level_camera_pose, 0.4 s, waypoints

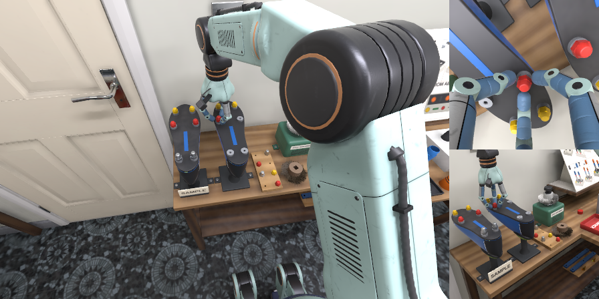R -19 445 481, 1 100 0, -56 0 83, 24, tips 0 -20 147, 17 10 146, -18 10 147. Base. Head -9 52. Camera 647, 0 79 62, 100 0 0
R495611370501600500444500583024t500500500i500500500m500500500 B500500500 E500500

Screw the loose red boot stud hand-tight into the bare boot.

R495611370501600501400501505024i500501500
